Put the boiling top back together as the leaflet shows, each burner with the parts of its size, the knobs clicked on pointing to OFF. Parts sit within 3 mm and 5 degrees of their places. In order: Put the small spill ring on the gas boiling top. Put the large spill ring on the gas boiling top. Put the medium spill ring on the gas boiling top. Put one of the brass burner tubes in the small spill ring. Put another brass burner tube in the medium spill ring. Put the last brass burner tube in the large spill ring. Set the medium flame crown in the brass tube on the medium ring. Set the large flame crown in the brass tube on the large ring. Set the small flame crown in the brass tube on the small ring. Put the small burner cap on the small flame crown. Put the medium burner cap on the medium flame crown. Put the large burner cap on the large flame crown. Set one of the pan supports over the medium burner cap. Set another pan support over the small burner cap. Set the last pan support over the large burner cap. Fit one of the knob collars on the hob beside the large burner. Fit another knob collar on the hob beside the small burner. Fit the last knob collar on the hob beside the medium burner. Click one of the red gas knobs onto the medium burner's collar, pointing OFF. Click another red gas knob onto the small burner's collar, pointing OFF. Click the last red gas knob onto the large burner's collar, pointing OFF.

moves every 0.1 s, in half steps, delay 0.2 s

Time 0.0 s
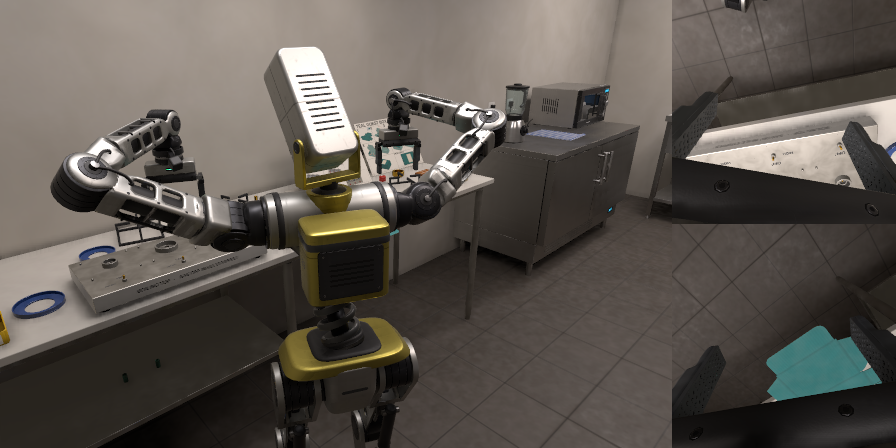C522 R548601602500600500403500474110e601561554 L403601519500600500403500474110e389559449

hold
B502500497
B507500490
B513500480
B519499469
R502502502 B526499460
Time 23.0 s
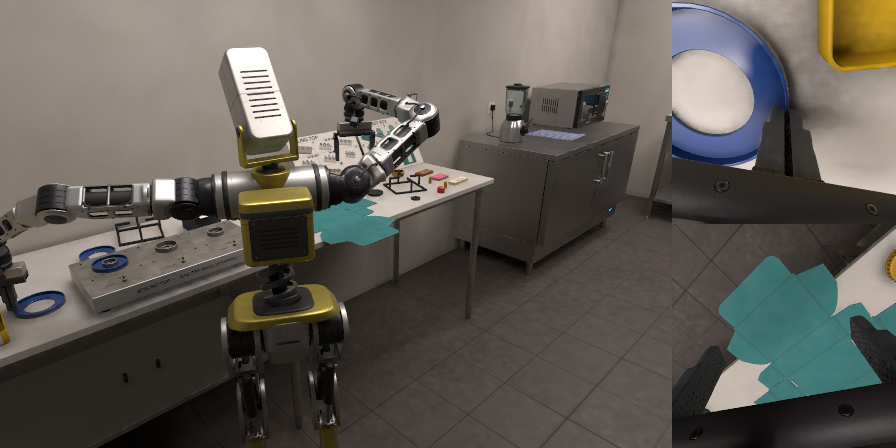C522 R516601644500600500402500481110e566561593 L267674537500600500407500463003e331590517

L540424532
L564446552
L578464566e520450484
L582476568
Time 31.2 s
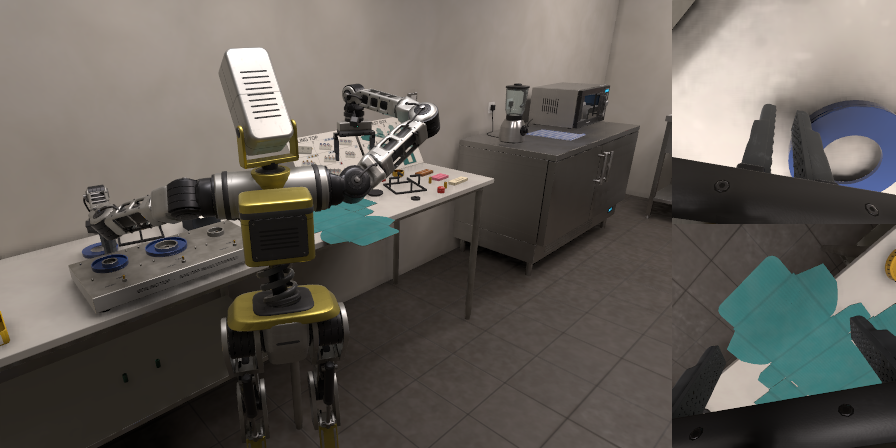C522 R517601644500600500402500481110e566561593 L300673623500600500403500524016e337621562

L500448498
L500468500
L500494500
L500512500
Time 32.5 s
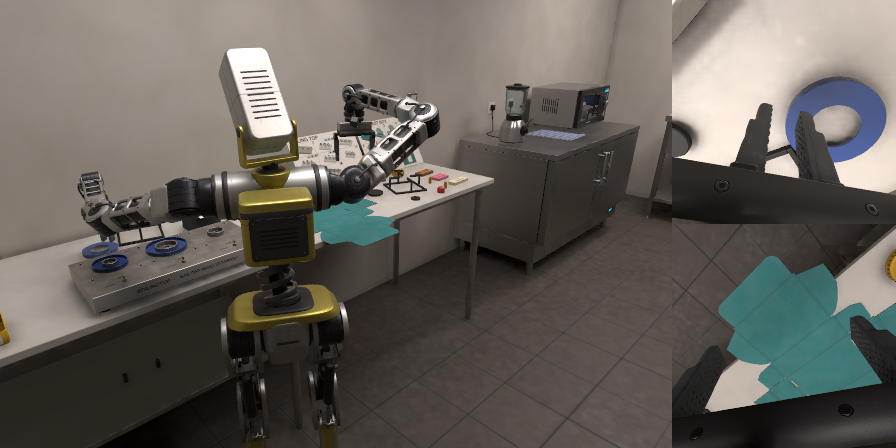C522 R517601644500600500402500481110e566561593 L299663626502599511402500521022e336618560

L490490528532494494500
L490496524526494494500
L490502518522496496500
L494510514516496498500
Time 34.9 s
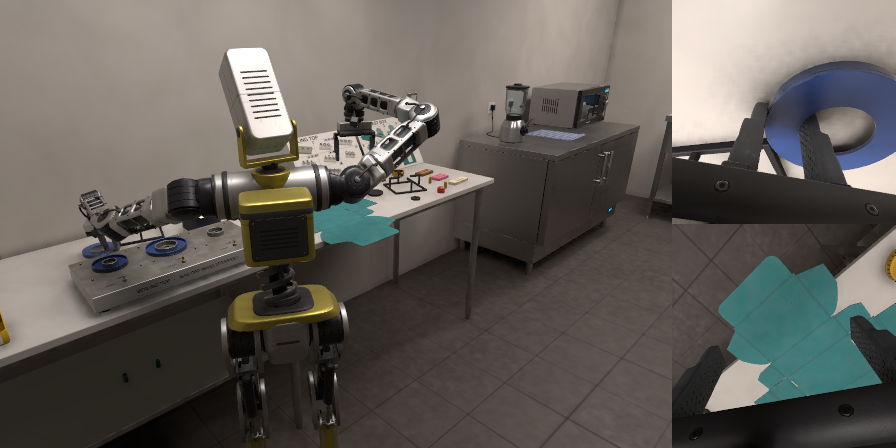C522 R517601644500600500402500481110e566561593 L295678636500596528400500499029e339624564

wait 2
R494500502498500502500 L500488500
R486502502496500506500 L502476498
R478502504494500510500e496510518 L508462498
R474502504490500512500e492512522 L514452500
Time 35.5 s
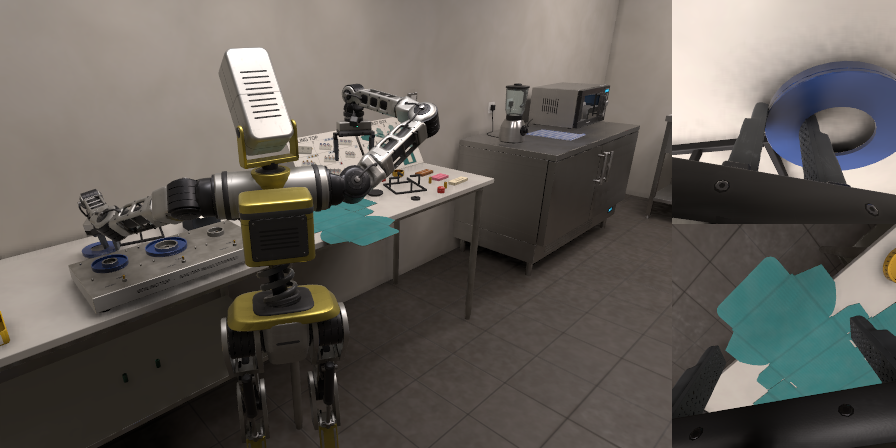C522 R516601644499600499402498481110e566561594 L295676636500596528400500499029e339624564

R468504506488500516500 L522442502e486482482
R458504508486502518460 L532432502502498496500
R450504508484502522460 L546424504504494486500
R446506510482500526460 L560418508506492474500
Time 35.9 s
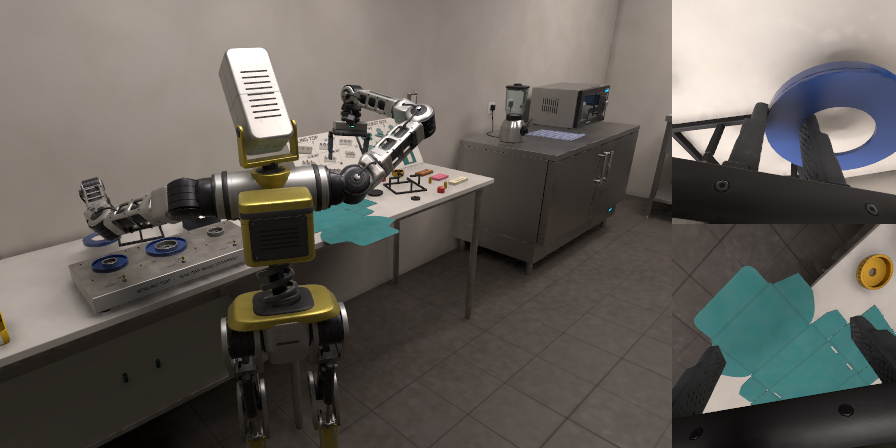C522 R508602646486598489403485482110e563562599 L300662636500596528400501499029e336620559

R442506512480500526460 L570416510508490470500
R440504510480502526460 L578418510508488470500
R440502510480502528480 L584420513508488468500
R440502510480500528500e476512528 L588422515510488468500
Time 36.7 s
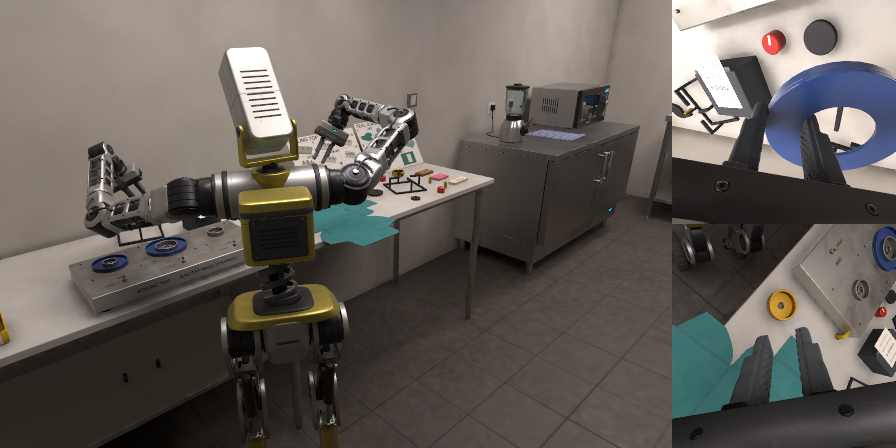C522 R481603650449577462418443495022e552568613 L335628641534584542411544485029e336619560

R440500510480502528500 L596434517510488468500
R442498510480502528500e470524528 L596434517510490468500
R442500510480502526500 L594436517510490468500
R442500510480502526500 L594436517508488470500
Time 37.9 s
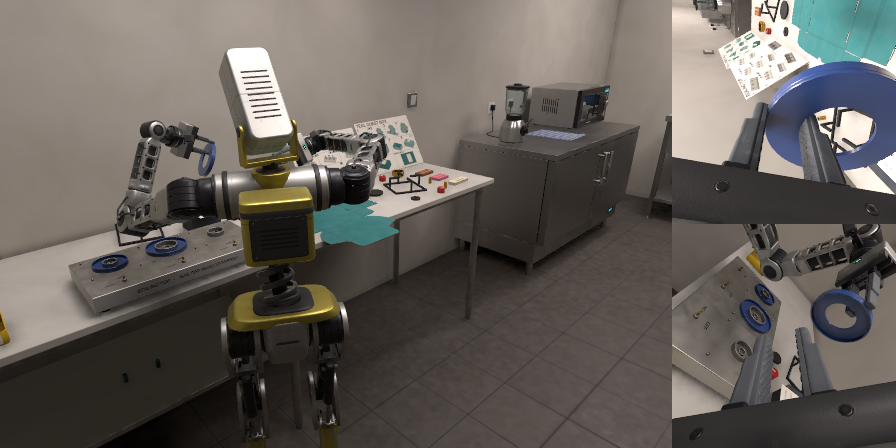C522 R443602656419510442465412532022e529591629 L398587652562536570466592482029e350628579

R462494500486502518500 L564462510506492480500
R468494498488502516500 L554470508504492482500
R474496496490500514500 L544474508504494484500
R480496496492500510500 L536478506504496488500
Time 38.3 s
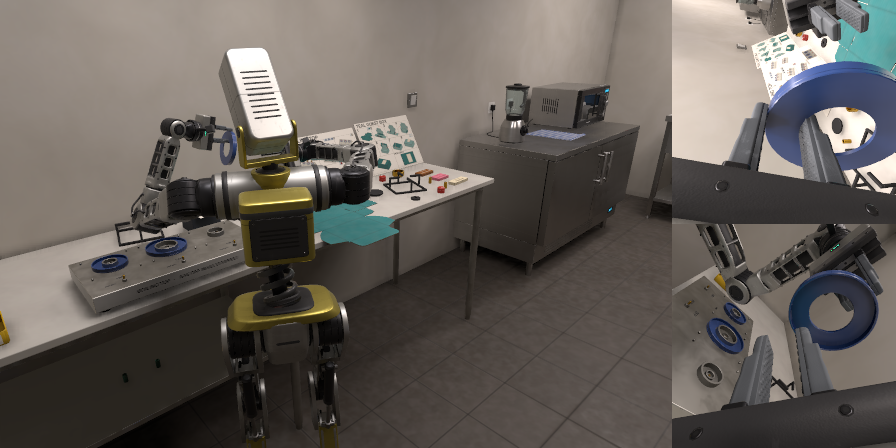C522 R434601656419493442478412542022e523598631 L412578655562523575482597484029e357628586

R486496496494500506500 L526484504504498492500
R492496494496500506500 L518490502502498494500
R494500496 L508496502
hold
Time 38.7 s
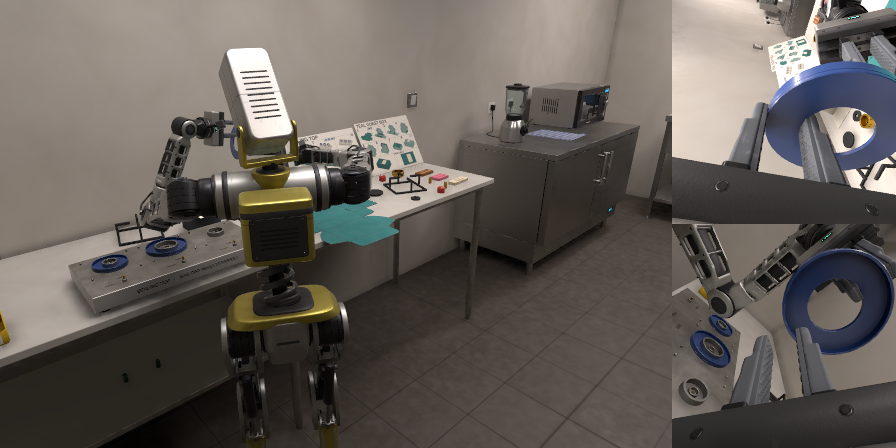C522 R431600655419485443483413546022e521600631 L418574656562517577489599486029e360628588

L500500500
hold
R500500498
R490498492500502500500
R478494486
R470492482
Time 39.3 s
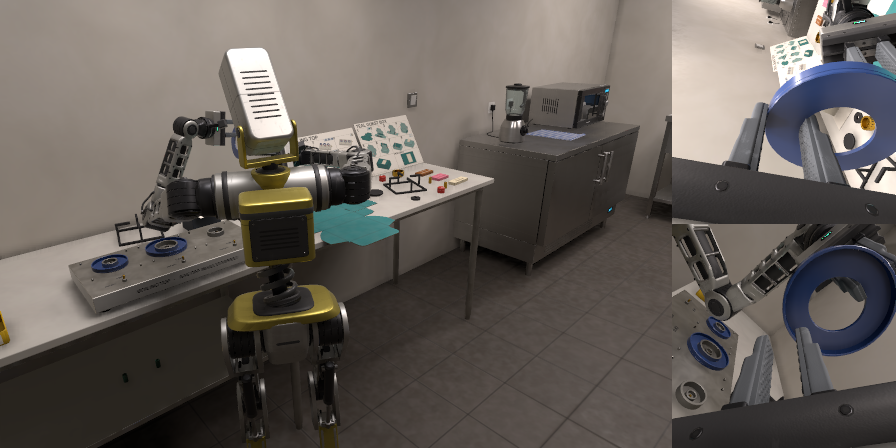C522 R430600654419484443484413547022e521601631 L419574656562517577490599486029e361628589

R466492478500502500500
R468494478e494492502
R474494482e492492502
R480496486e492496502
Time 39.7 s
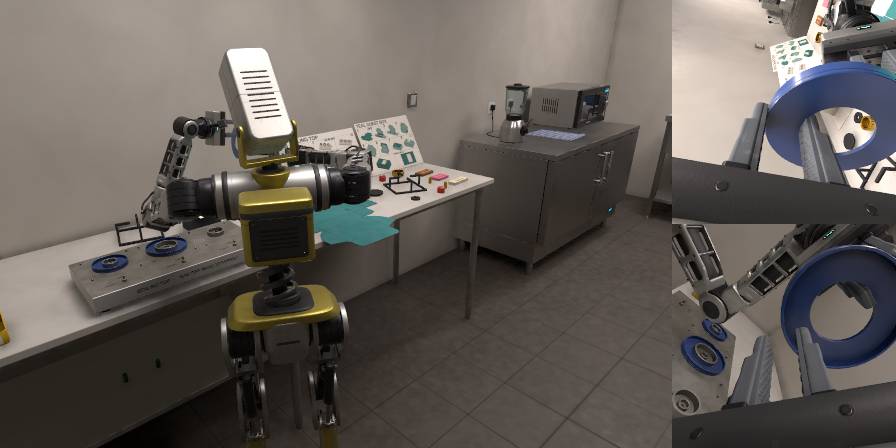C522 R423598650419484444485413547022e520600631 L419574656562517577490599486029e361629589

R484498490
R492500494
R498500498
hold
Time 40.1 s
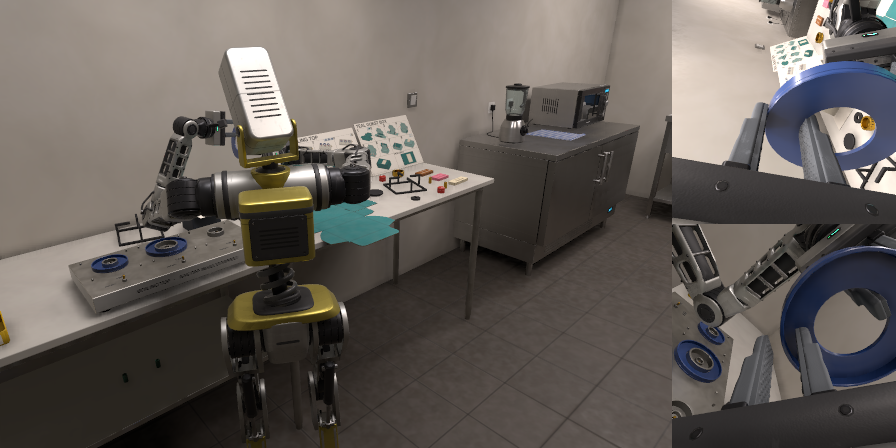C522 R419598647419484444485413547022e519599631 L419574656562517577490599486029e361628589

R500500500500500502478
hold
hold
R500500500
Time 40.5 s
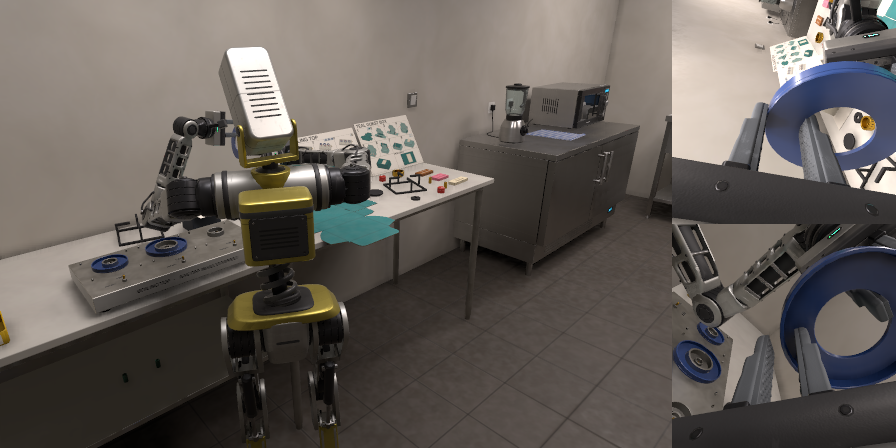C522 R419598647419483444486413547002e519600631 L419574656562517577490599486029e361628589

hold
hold
L500500500500500500518
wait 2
R500498500500500500500 L500500500
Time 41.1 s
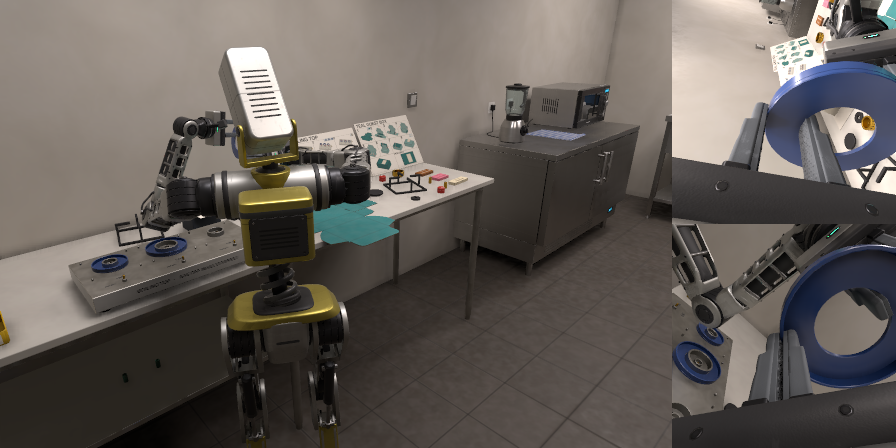C522 R419598647419484444485413547002e518600631 L419574656562517577490599487046e361628589

L496500496
L490498490
R502502500500500498500 L482498482
R504506502502500496500 L472500474
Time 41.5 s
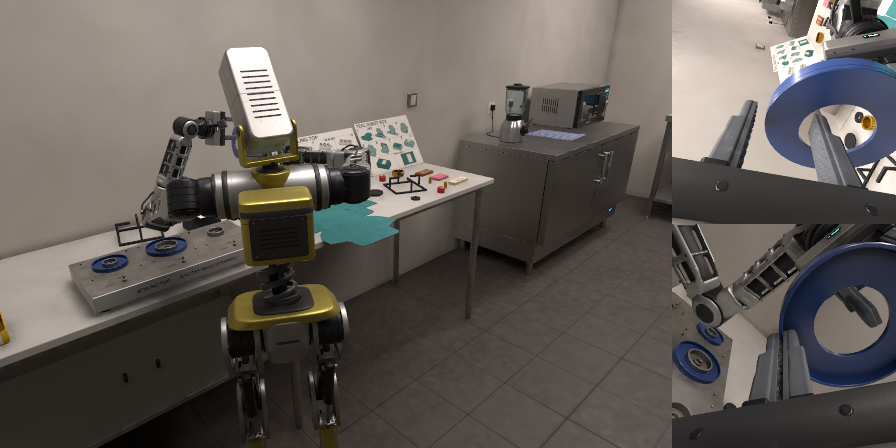C522 R419598647419484444485413547002e519599631 L418574655562517577490599487047e360628588

R504510502506500492500 L460504470
R502514502508500488500 L450510466
R500520500512498486500 L440520464496500506500
R496526498514498484500 L430528466490500516500
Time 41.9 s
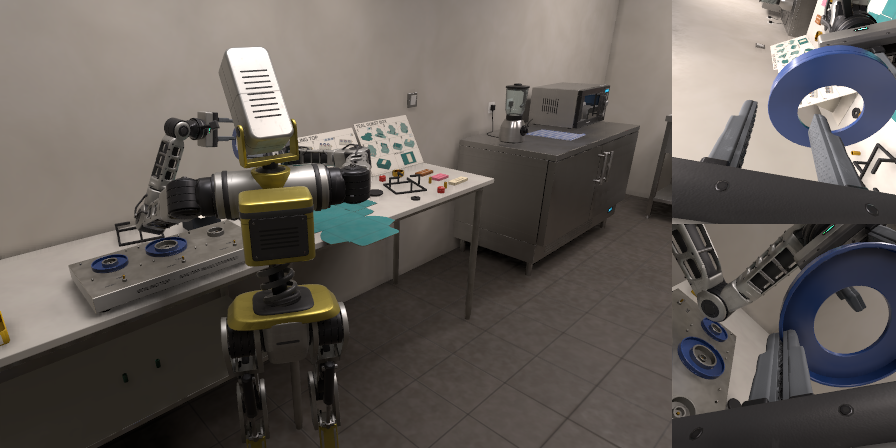C522 R420599647418489444481412544002e519598631 L411575650562517577490599487047e355631582

R490530494516500478500 L424536468486500526500
R486530490518500476500 L422542472484500532500
R484534486520498474500 L422546474484500534500
R482536486520498472500e482456496 L422548476484500534500
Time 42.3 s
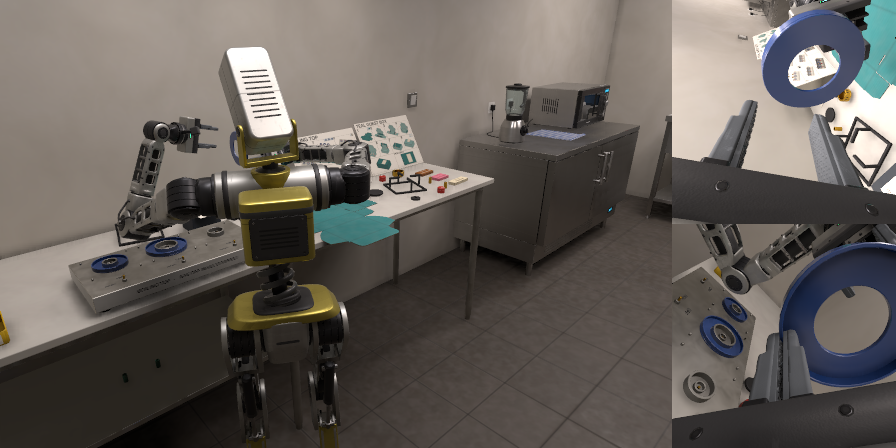C522 R419604647418504443470412536002e518594631 L397580643559528576479596481047e348629574

R482534488522498470500e478452494 L420550478482500534500
R482532488522498470500 L420552480482500532500
R484534488522500472500 L422552484482500532500
R484536488522500472500 L422554484482500534500
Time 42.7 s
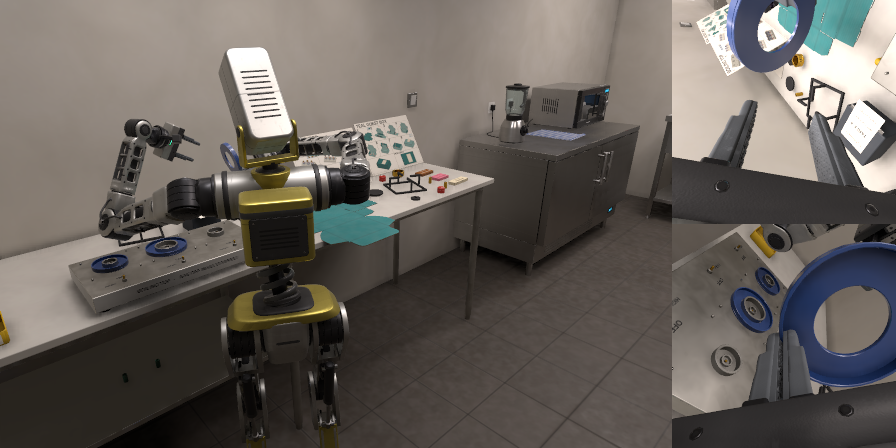C522 R415613644424534445449416519002e513584630 L377592637547554570453582468047e338624562

R484534488522498470500 L422554484484498534500
R484534488522498470500 L420554486484498534500e478474454
R486534490522498472500 L420556488482500534500e478468454
R488534492522498472500 L422556488482500534500
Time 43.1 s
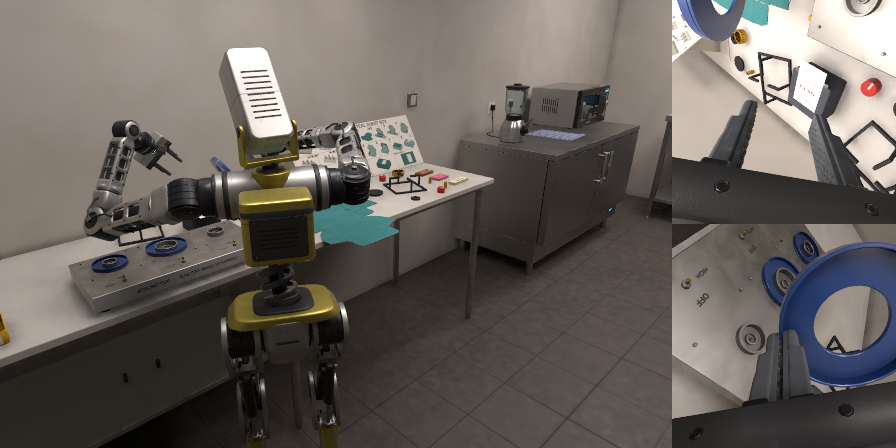C522 R411621641435559452431428505002e505576628 L360604633531573562434563458047e334619553

R488534492522500470500 L422556488484498534500
R488534492522500470500 L422556488484498534500
R490534492522498472500e446470474 L426554490484500532500
R492536496522498472500e444476472 L432552492484500530500
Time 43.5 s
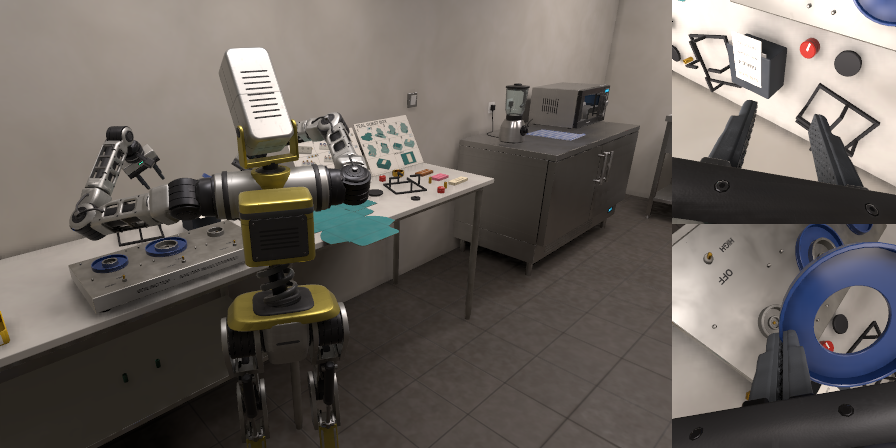C522 R408628639449577462418443495002e498570625 L345615631513584552423541452047e331615547

R494536496522498472500e450492478 L442548494486500528500
R496536496522498470500e456506484 L450542494488500524500
R496534498522500470500e456512486 L460536496492498520500
R496534498522500472500e456516486 L468530498494498516500
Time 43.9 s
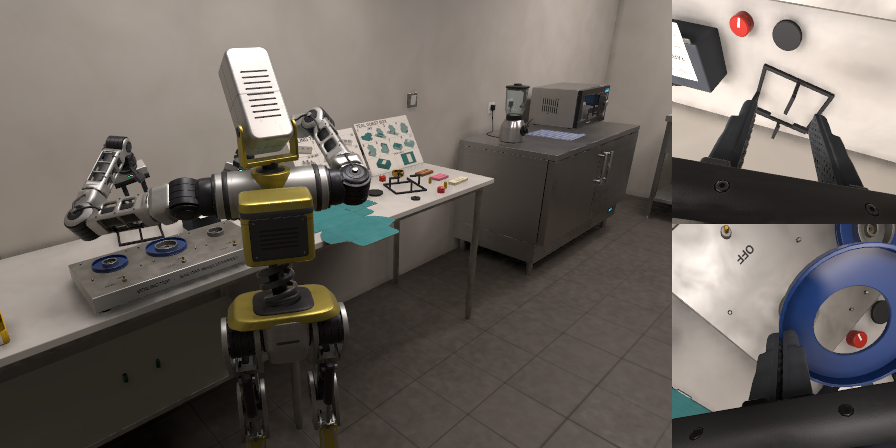C522 R406637638471593478407468485002e483567619 L328628628491591541415514449047e331614543

R498536498520498472500e456524486 L478526498494500512500
R500534500520498474500e456524486 L488518498496500508500
R500530500516498480500e466520488 L494512498498500506500
R498526498508500490500e482520496
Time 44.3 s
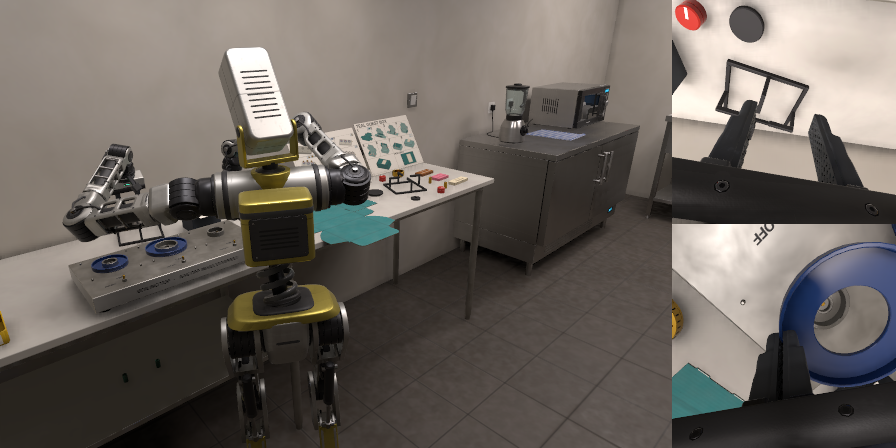C522 R406644637491599492402489481002e476570616 L322634628481591536415503448047e331614542

R498524498e494520504
R498522500500500500500e500518506
R498518500e502516506
R498514500e500512504
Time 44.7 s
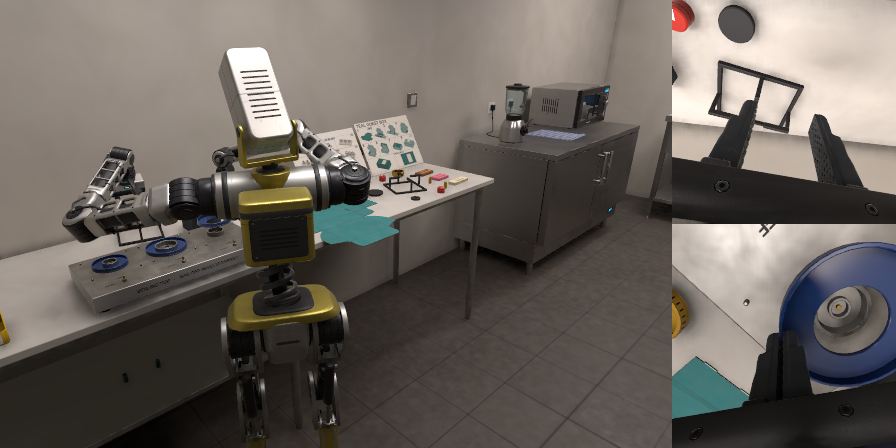C522 R406651637500600500402500481002e471576615 L321636628478591535415500448047e331614542

R500510500e504512506
R500508500e506514508
hold
hold
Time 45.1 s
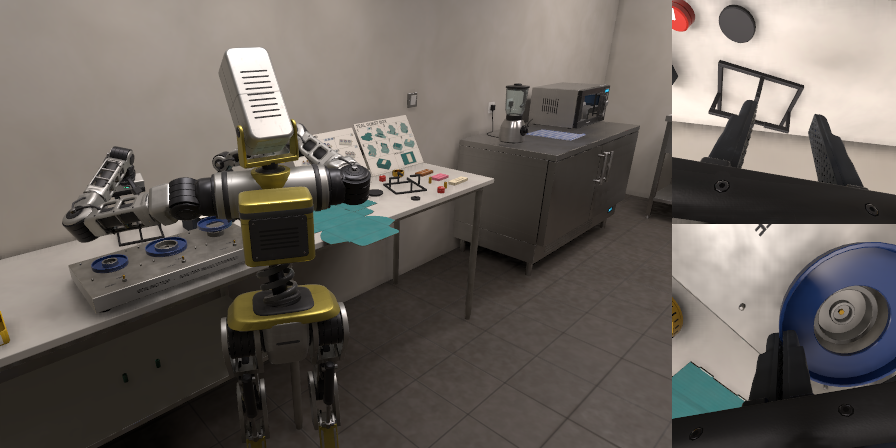C522 R405654637500600500402500480002e471579617 L321636628479591535415500448047e331614542

hold
hold
R498512502502500502500e504512506
R498526504e504526510
R498528504500500502500e506528510
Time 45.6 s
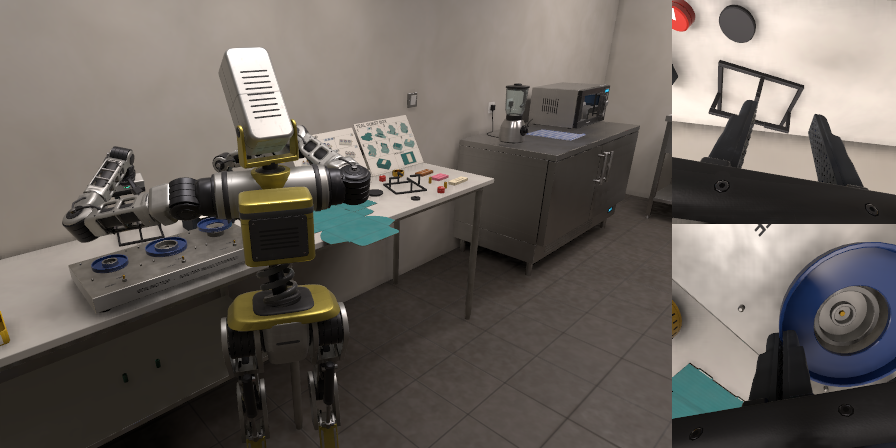C522 R405655637500600500402500480002e472580617 L321636628479591535415500448047e331614542

R498522502e504520506
R500520500e502520506 L500500500
R500520498e502518504
R500512500e502510502
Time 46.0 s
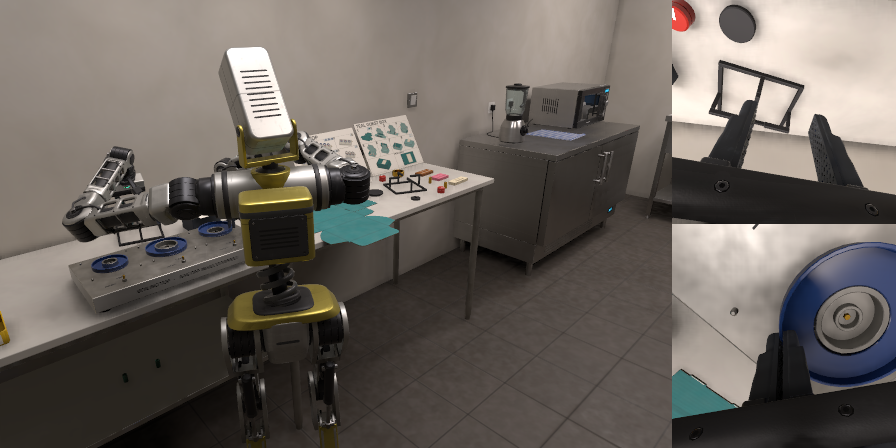C522 R405660638499600500402499481002e472586619 L321636628479591535415500448047e331614542

Re504506502
hold
hold
R500502500500500500514
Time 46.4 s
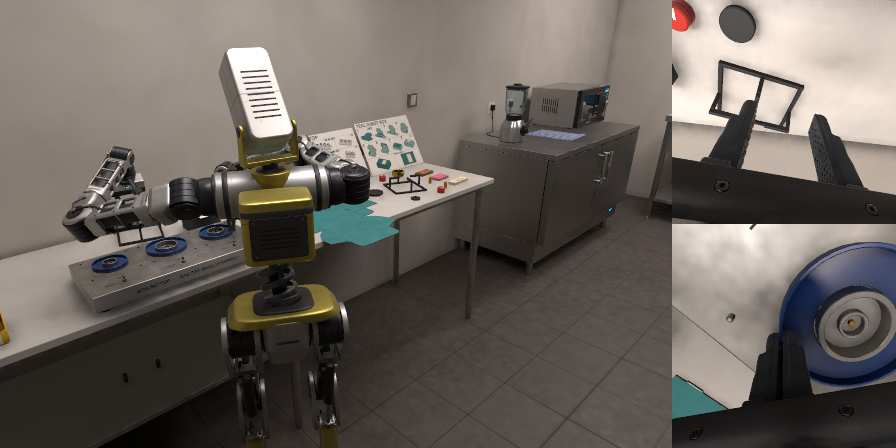C522 R405662638499600500402499481002e473587620 L321636628479591535415500448047e331614542

hold
hold
hold
R500496500
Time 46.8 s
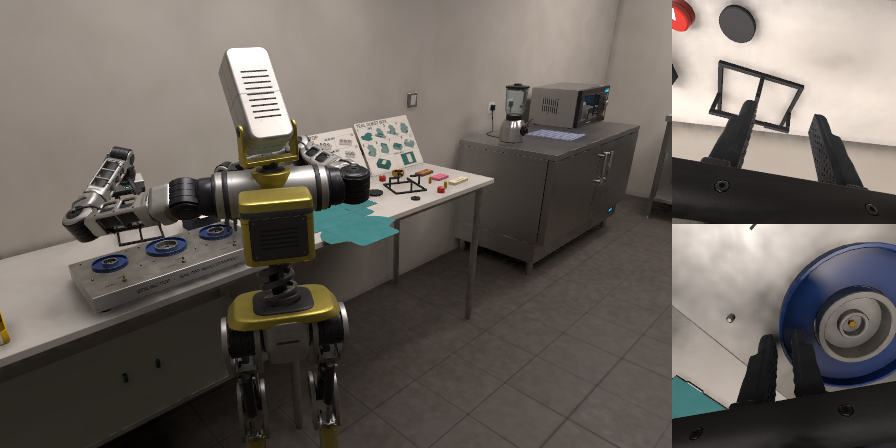C522 R405662638499600500402499481016e473587620 L321636628479591535415500448047e331614542

R504480500
R512462498
R542460496
R574466494
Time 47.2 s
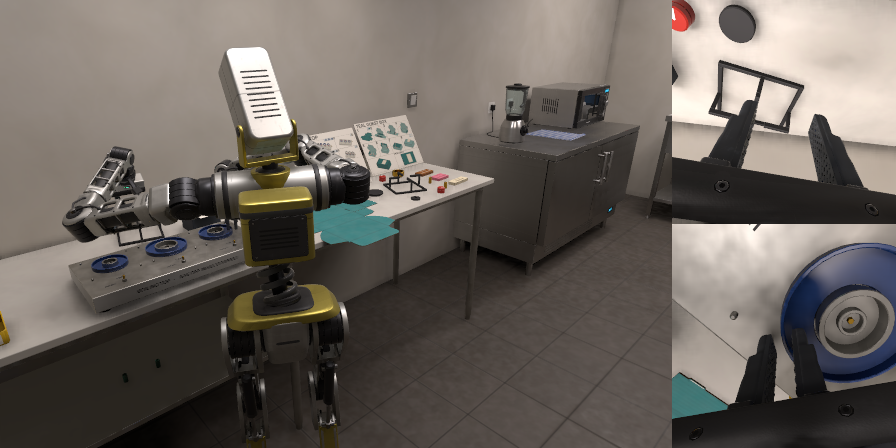C522 R406659638499600501402499480016e473586620 L321636628479591535415500448047e331614542

R594474495e592448525
R600482493e594452517
R602488491
R602490493
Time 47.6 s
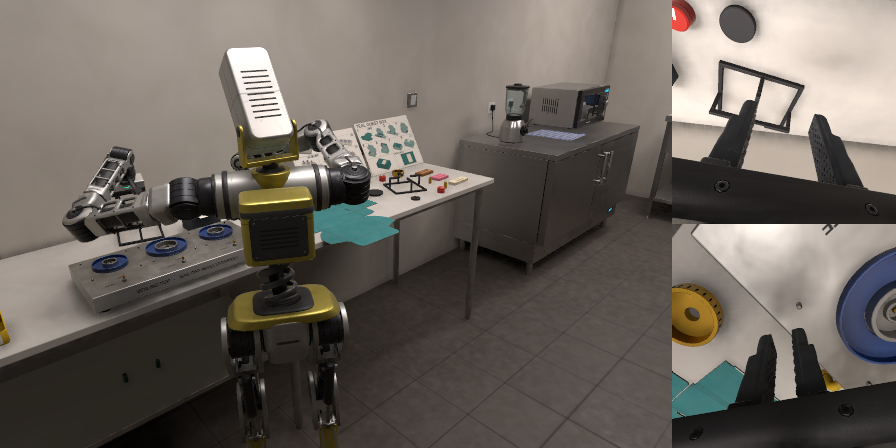C522 R425652636499600501402499480016e493573625 L321636628479591535415500448047e331614542

R604488493
R604488493
R604490493e596478487
R604490493e594480479
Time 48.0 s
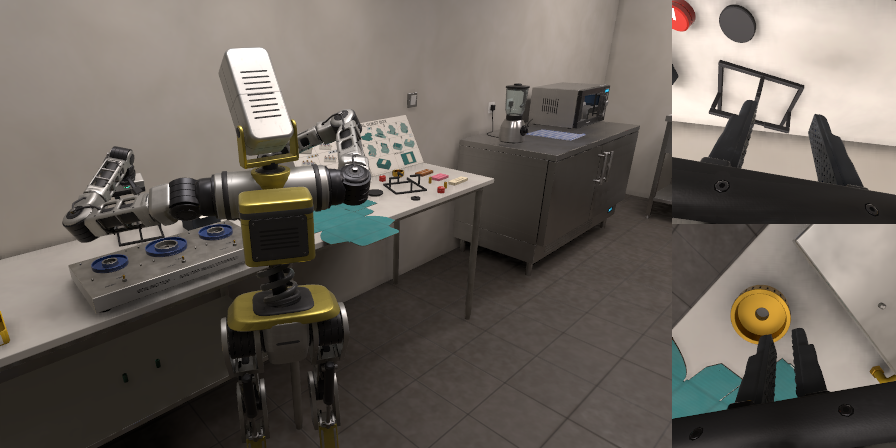C522 R445650635499600501402499481016e510569626 L321636628479591535415500448047e331614542

R602488493
R602488493
R602488493
R602490493
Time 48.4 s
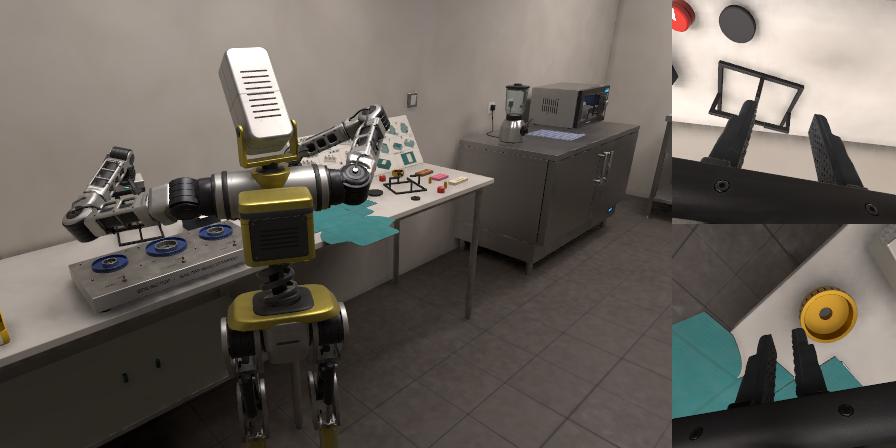C522 R471647633498600501402499481016e537565620 L321636628479591535415500448047e331614542

R602490493e602530449
R604488493e600542441
R602488493e594554435
R600490493
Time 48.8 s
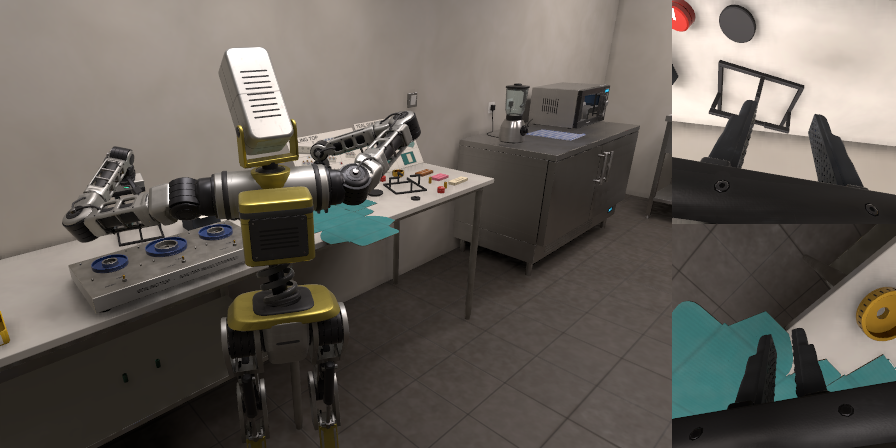C522 R490645631498600501402498480016e554569611 L321636628479591535415500448047e331614542

R590492495
R576492494
R554494496
R536496498
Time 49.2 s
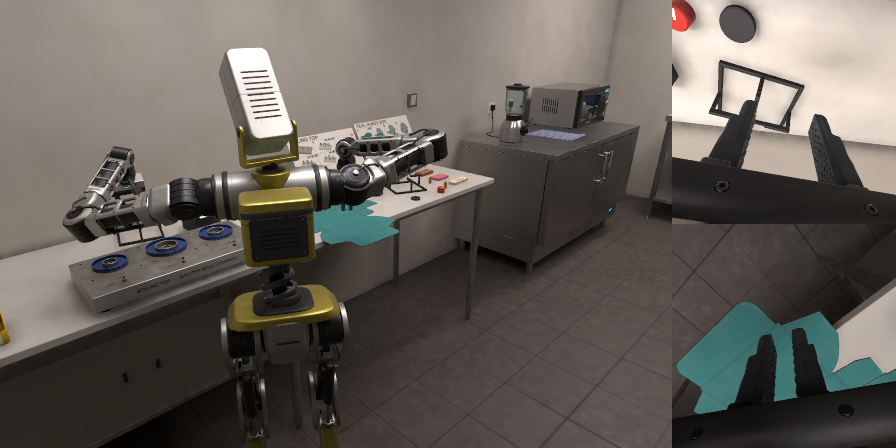C522 R513642630498600501402498480016e576583593 L321636628479591535415500448047e331614542

R518498500
hold
hold
R502500500 L502500502
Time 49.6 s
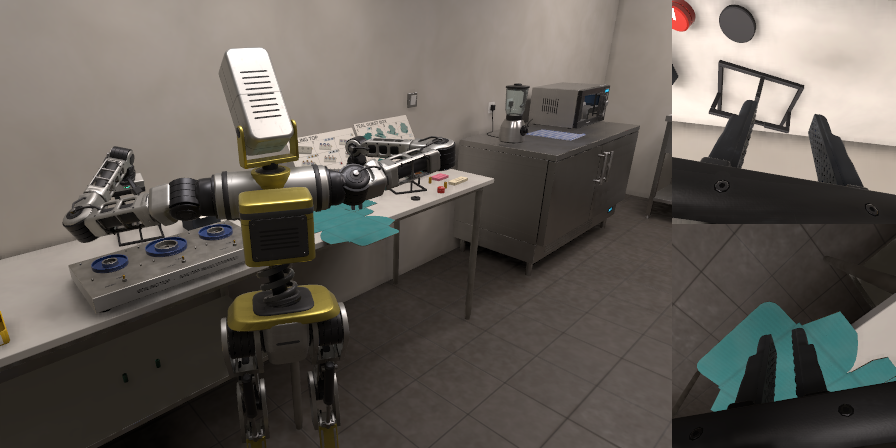C522 R517642629499600500402499480016e578586589 L321636628479591535415500448047e331614542

B500500496
L500500500 B500500487
B500500476
L500500502 B500500467
L502500502 B500500459
